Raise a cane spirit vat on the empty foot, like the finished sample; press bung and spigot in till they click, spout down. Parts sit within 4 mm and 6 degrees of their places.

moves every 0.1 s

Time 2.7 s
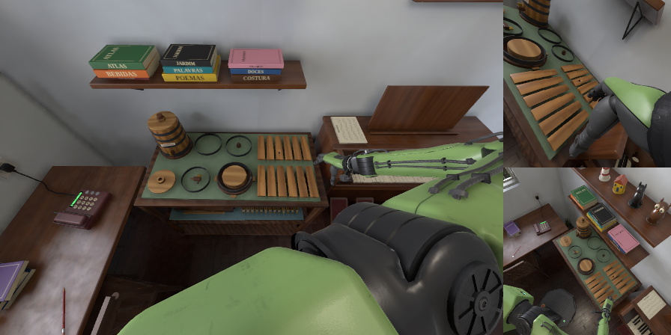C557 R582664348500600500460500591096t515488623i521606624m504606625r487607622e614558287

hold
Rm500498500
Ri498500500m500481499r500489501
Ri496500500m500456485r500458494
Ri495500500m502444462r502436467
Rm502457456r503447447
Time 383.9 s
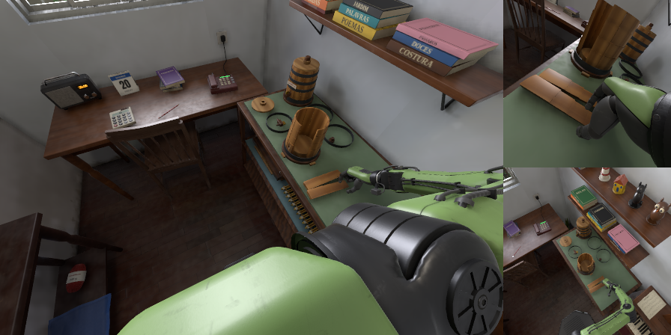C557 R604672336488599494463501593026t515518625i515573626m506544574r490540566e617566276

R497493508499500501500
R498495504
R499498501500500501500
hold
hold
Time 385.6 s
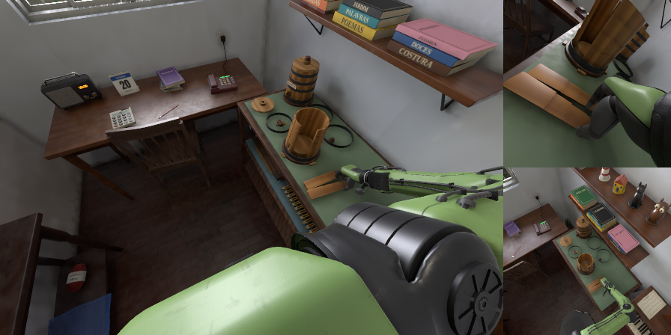C557 R602674340505600500471501596027t515518625i515576625m506544574r490540566e617568274

R497503500502500492500
R498503499503499492500
R499502499503499492500
R499502498502499492500
R499502498502499492500
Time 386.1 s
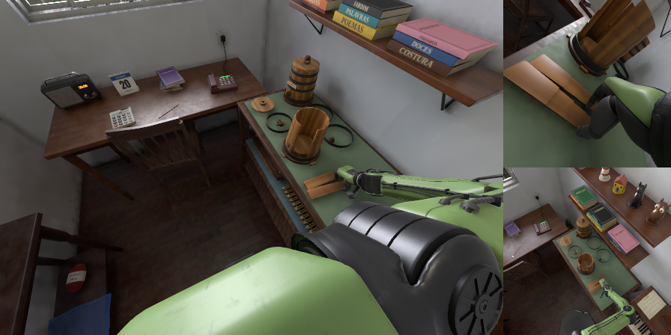C557 R602676339520598504470502596027t515518625i515576625m506544574r490540566e617571271

R499503499502499492500
R500505499502499494500
R500506499502499496500
R499507499502500497500
R498506500502500498500
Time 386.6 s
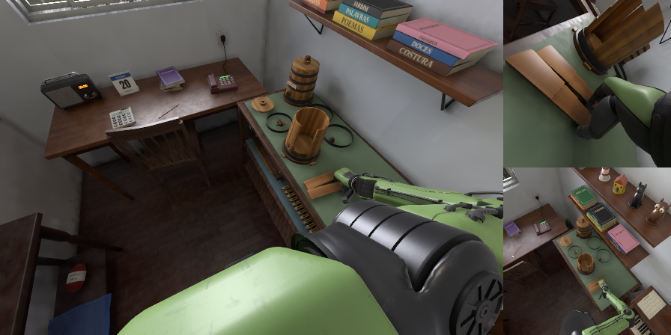C557 R602678339530595508469502595027t515518625i515576625m506544574r490540566e616578266

R499505500501501499500
R499503500
R500502500500500500500
hold
Ri501502500
Rt501506499i501496500
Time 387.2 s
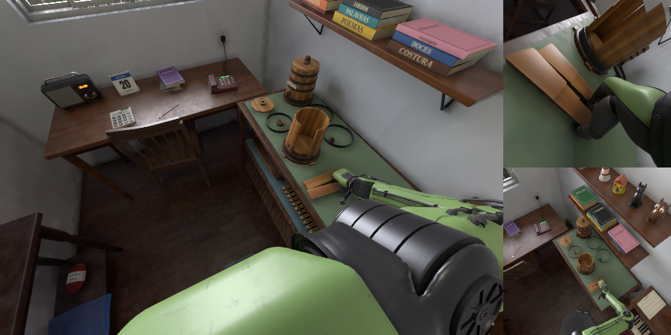C557 R602679340531595509470501595027t515517625i515575625m506544574r490540566e615581264

hold
hold
Rt501500500i500499500
Rt500504500i501497500m500500499r500500499
Rm500500497r500500497
Ri501496500
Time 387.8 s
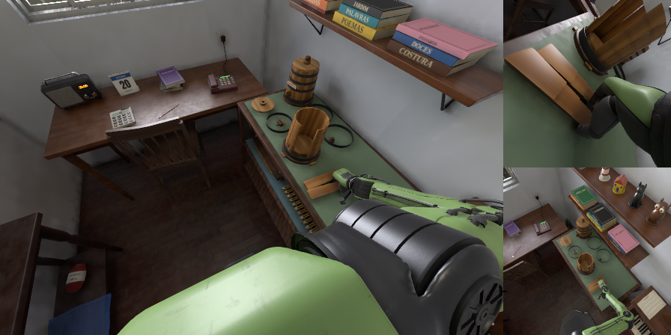C557 R602679340531595509470500595023t515521624i515573625m506544573r490540565e615582264

Rt501505499m500500497r500500497
hold
Ri501495499m500500497r500501498
R501502498
hold
R501498498e500496499
R501491498e500490499
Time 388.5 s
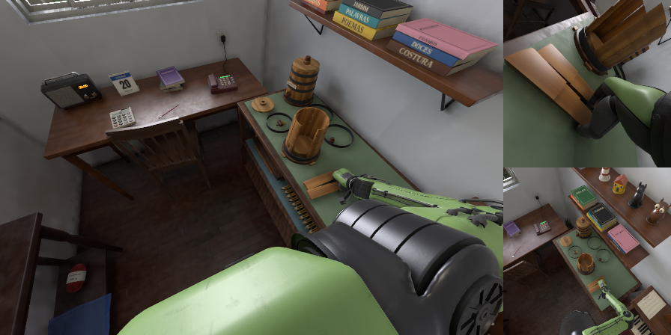C557 R602679340531595509470501595022t515521624i515573625m507544568r490541561e615582264

R501483499e500482500
R500476499e502475503
R499472499e503468506
R499473499e502470505
R500478499e500477501
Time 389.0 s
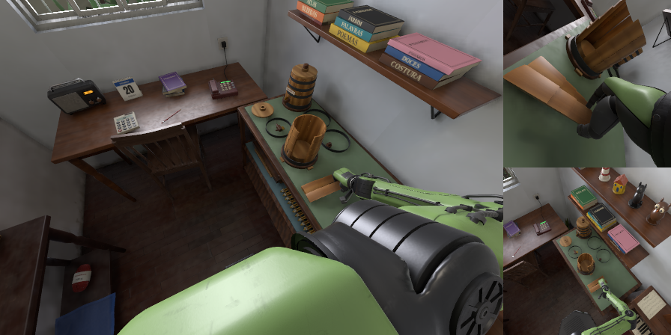C557 R602678339531595508470502595022t516521624i515573625m507544568r490541561e616579265

R500478499e500479500
R500478499e500478500
R500477499e501476501
R500477500e500477501
R500478500e500479500
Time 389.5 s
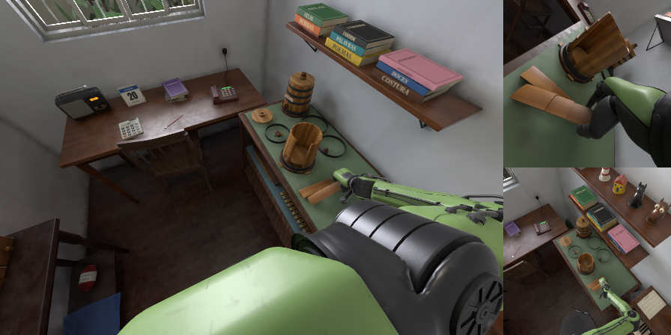C557 R602678339531595508470502595022t516521624i515573625m507544568r490541561e616579265

R500480499e499482498
R500485499e497489494
R500492499e498496495
Re499499499
hold
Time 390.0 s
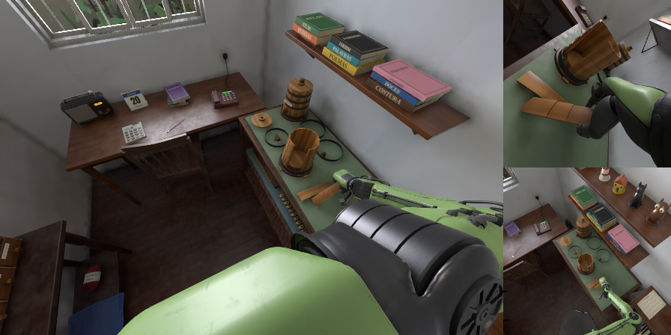C557 R602680339531595509470501595022t516521624i515572625m507544568r490541561e615582263

hold
hold
R499499500
Rt500509499i501492499
Rt500515497i501486497m500500499r500500498
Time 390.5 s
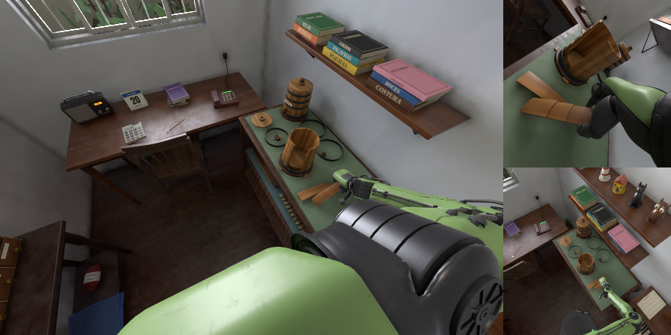C557 R602680339531595509470501595021t515522624i515572625m507544568r490541561e615582264

R497497501500498500500t500518496i502483496m500500497r500500497
R494494502500496500500t501517496
R492491503500494499500m500500497r500501497
R491488504499492498500i502483496m500501498
R490485506499490496500m500501498
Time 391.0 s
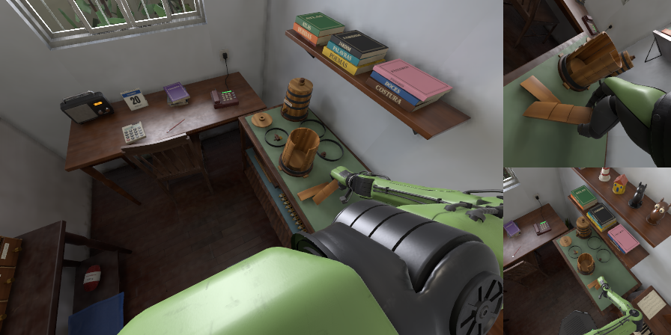C557 R598675341532594511460503591020t515523624i515572625m507544564r490542557e616577267

R489484508499489496500
R490486506499489496500
R491489505499491497500
R494492503499494498500
R496495502499497499500
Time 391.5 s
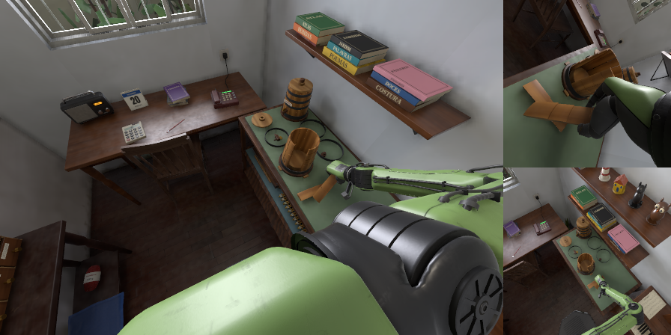C557 R594669344535592515446507584021t515523624i515572625m507545563r490542557e617568275

Rr499501499
hold
R500500500500500500500
hold
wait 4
R494497503502498499500
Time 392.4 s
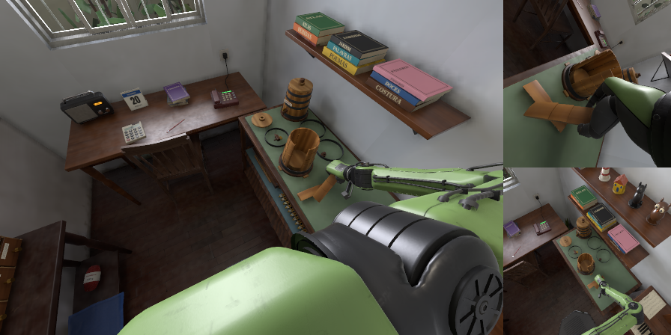C557 R594669344535592515445507583021t515523624i515572625m507545563r489543556e617567276

R488494507504495497500
R481491511506493496500
R475488514508491496500
R470484518510490495500
R467481520511489494500
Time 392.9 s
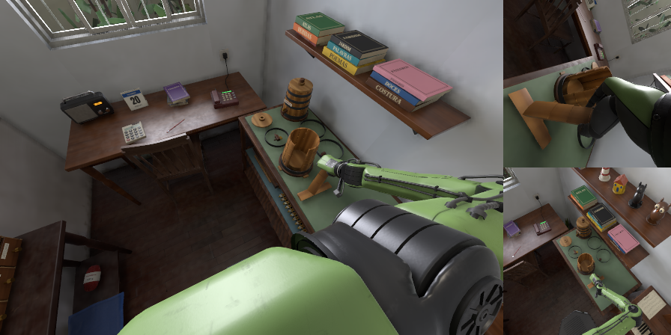C557 R583663352539586532435502576021t515523624i515571625m507545563r489543556e616575272

R465478521511489493500
R464475521512489493500
R465473520512489493500
R467472519511490493500
R470473517510492493500
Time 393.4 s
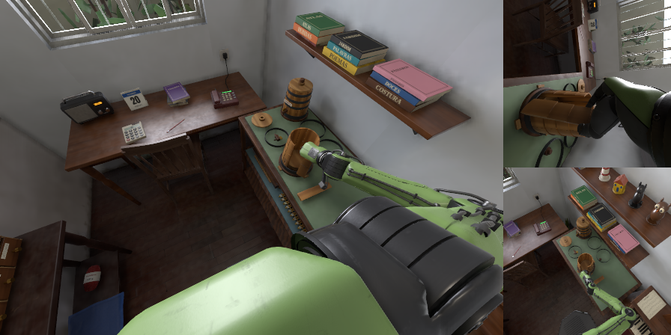C557 R565649364541571557421497561020t515523624i515571625m507545563r489543556e610590270

R473474514510493493500
R477477512508494494500
R481480510507495496500
R486484507505497497500
R490488505504498498500
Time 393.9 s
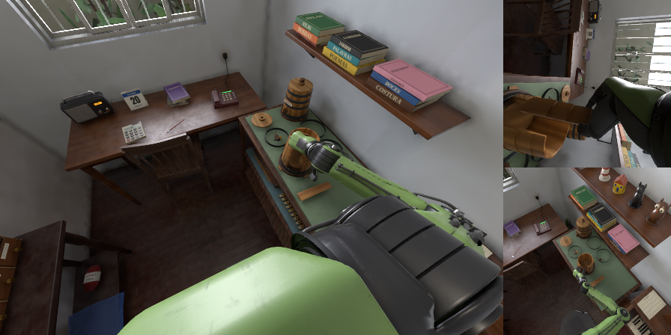C557 R553637370541558570415497552020t515523624i515571625m507545563r489543556e604599271

R494493503503498499500
R496495502502499499500
hold
hold
hold
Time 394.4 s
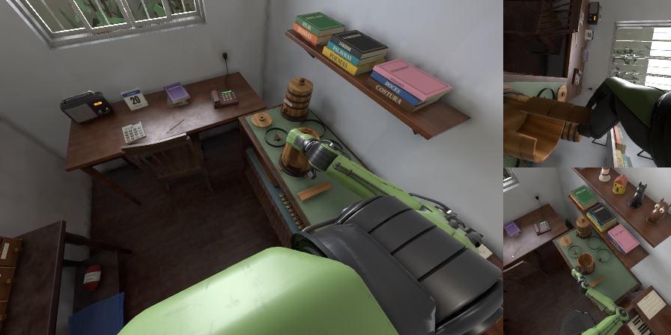C557 R551634371541556572414497551020t515523624i515571625m507545563r489543556e602601271

hold
hold
R500501499500500500500
hold
hold
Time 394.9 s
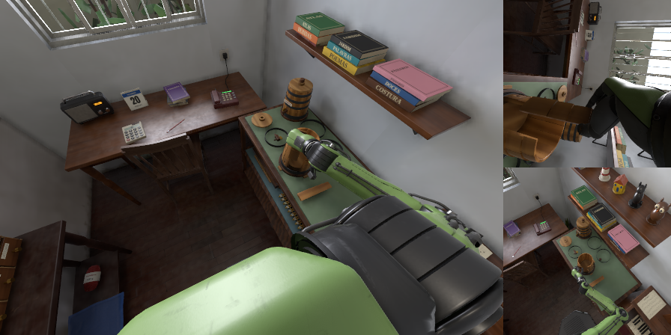C557 R551635371541556572414498551020t515523624i515571625m507545563r489543556e602601271

hold
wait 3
R500501500
R500507500e501506500
R500514500e501514501
R500521499e500521500
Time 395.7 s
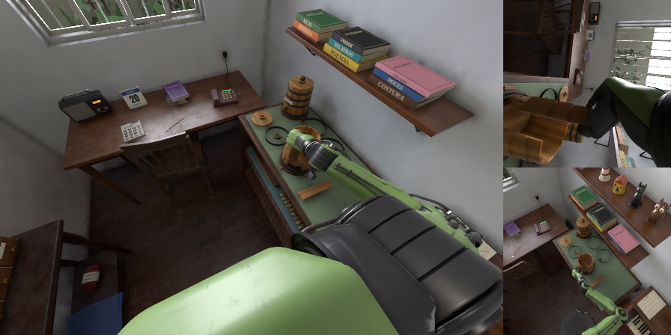C557 R551635371541556572414498551020t515523624i515571625m507545563r489543556e602600271

R500525500e498525498
R500526500e497526498
R500524499e499523499
R499521499e500521500
R500521499e500521500
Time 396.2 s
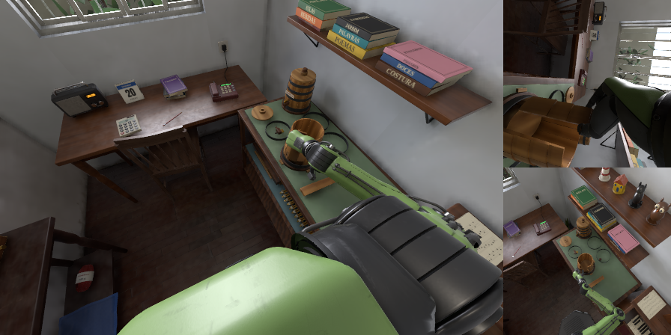C557 R551636371541556572414498551020t515523624i515571625m507545563r489543556e601601271

R500521500e500521500
R500520500e501520500
R500516499e503517502
R500509499e504510502
hold
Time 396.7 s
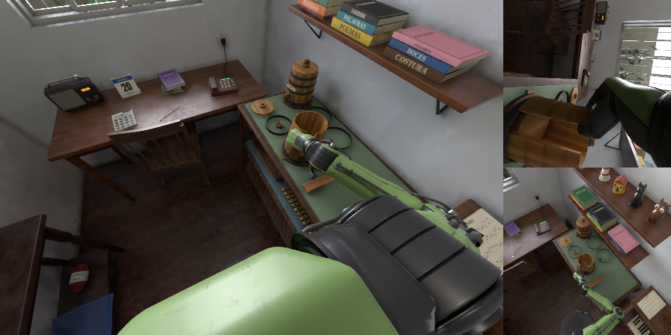C557 R551634371541556572414498551020t515523624i515571625m507545563r489543556e602600271

hold
hold
hold
hold
hold
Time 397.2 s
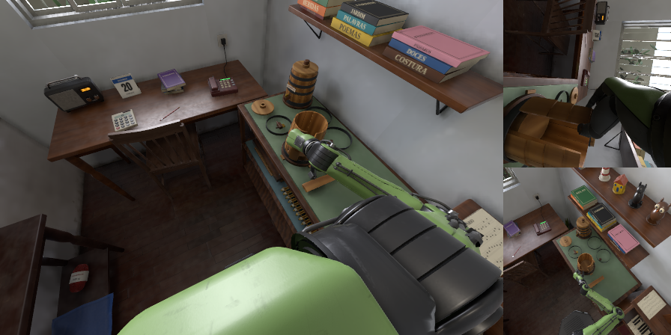C557 R551634371541556572414498551020t515523624i515571625m507545563r489543556e602600271

hold
hold
R503500504501501499500
R506501509501502499500
R506502511501502499500
R505502510501502499500
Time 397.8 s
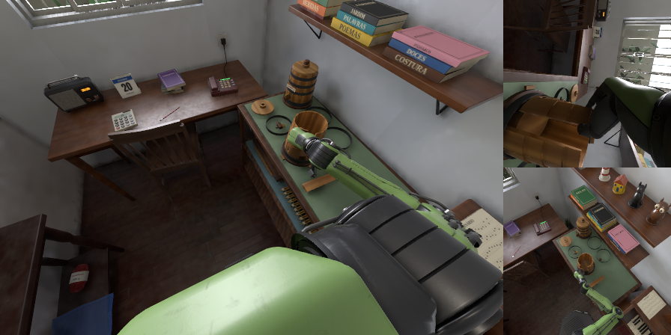C557 R554635374543555572415498552021t515523624i515571625m507545563r489543556e601602272

R503502507
R500501504
hold
R500500500500501500500
Rt500517496
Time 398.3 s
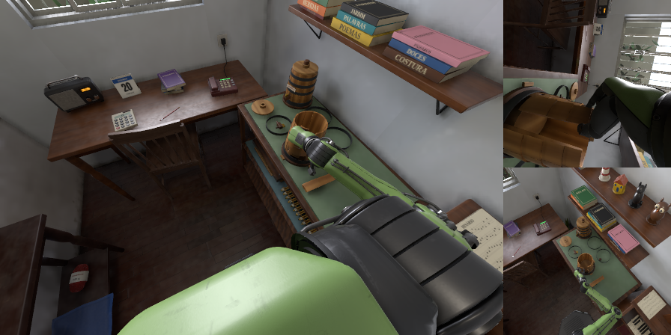C557 R555636376545554571416498554020t515523624i515571625m507545563r489543556e599604273

hold
hold
hold
hold
hold
R500501501
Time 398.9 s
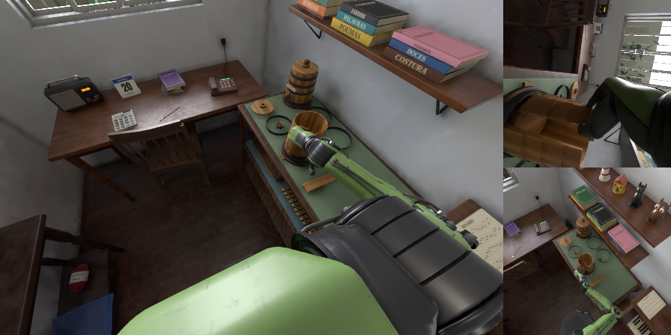C557 R555636376545554571416498554020t514523624i515571625m507545563r489543556e599604273

R500502502500501500500
R499504502500501501500
R499505501
R500505501500501500500
R500505501
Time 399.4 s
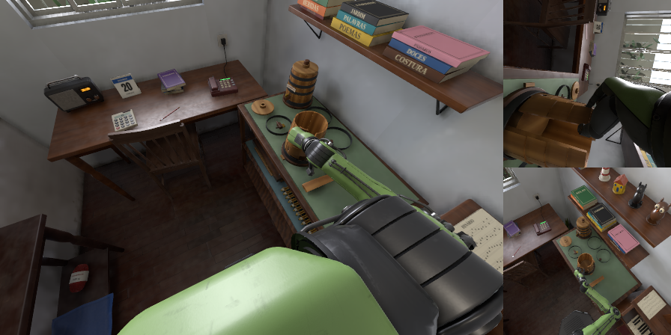C557 R555638377545555570417498555020t514523624i515571625m507545563r489543556e597606272

R499505501500501500500
R499505501499501501500
R499505501499502501500
R499504502
R499504502499501500500
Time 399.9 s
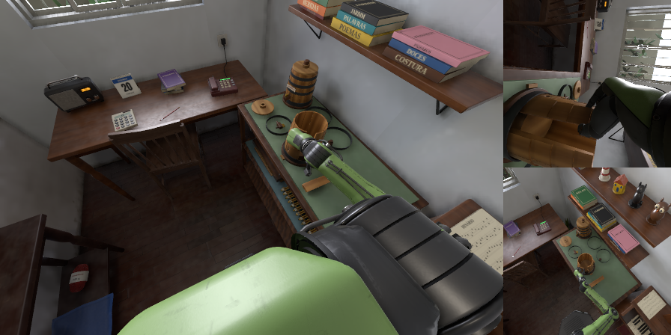C557 R554641378546556569418498557020t514523624i515571625m507545563r489543556e594609272

R499505502
R500505501
R500504501500501500500
hold
R500500500500500500500
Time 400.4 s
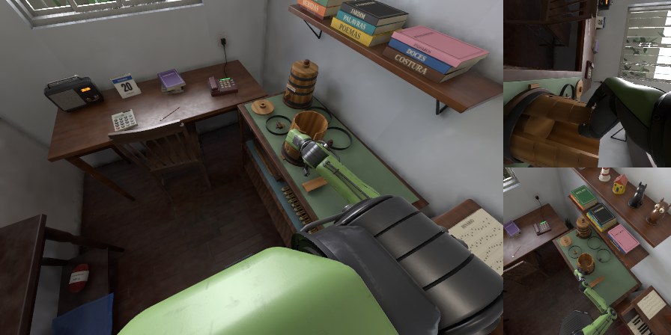C557 R554643379547557567419498559020t514523624i515571625m507545563r489543556e592612272

hold
hold
hold
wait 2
R498500501t502516496
R497500501500500501500
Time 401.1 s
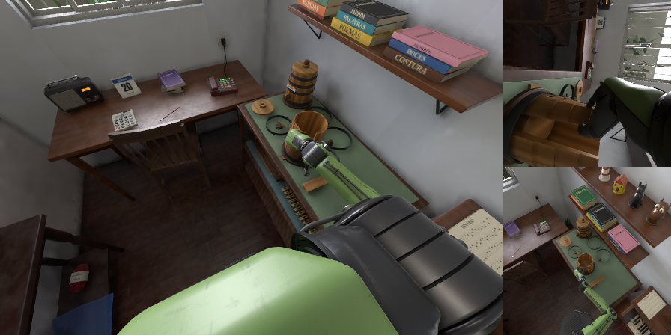C557 R554643379547557568419498558020t514523624i515571625m507545563r489543556e591612272

R497499502
R498499502
hold
R499499501
R500499500
hold
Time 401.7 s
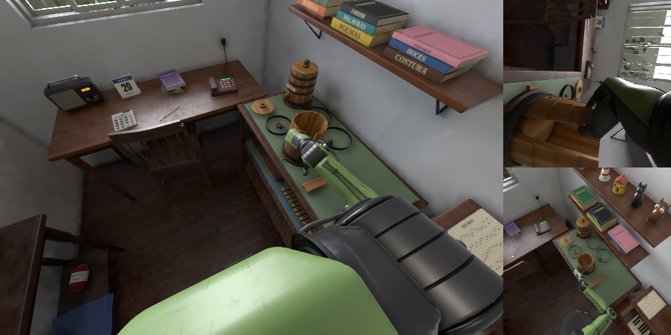C557 R554643379547557568419497559021t514522624i515571625m507545563r489543556e591612272

R501499499t503517496
R502500499
R501500499
hold
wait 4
R499499501
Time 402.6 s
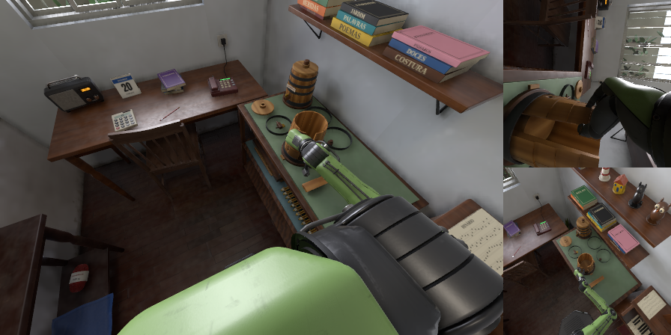C557 R554643379547557568419497558021t515522624i515571625m507545563r489543556e592612272

hold
R500499500500500500500
R500499500
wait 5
Rt501509499i501492499
Rt500499500i500499500
Rt500498500i500501500
Rt500497500i500503500
Rt500497500i500504500
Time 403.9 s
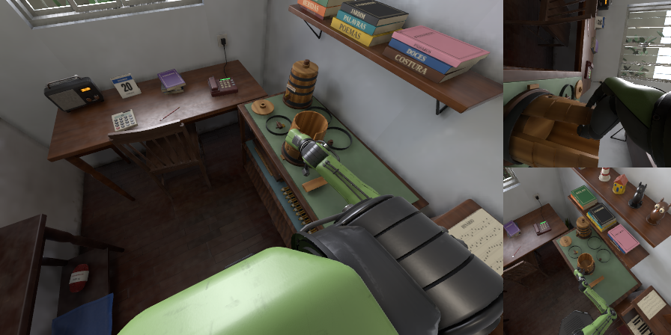C557 R554643379547557568419497558024t515520624i515573625m507545563r489543556e592612272

Rt500494500i500507500m500499503r500499502
Rm500500506r500499505
Ri500504500m500498507
Rm500500506r501499505
Rm500500505r501499505
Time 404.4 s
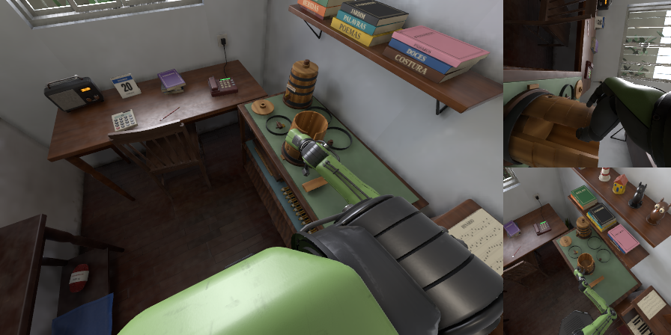C557 R554643379547557568419497558032t514514624i515580625m507543570r489542561e592612272

hold
Rm500500502r500499504
hold
Rm500500501
R497497498
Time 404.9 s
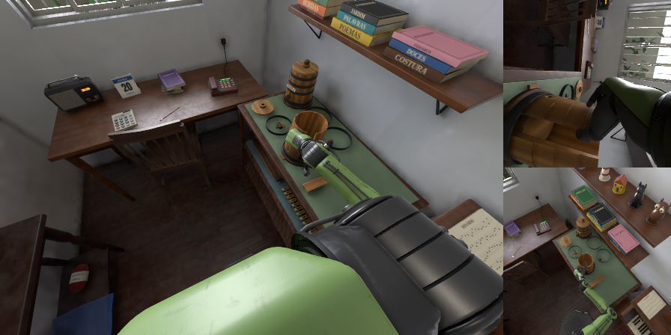C557 R554643379547557568419497559033t514514624i515580625m507544574r490540566e592612272

R492490494500499500500
R495491488499501501500
R505500483496504503500
R517510480493508506500
R528518478491511507500
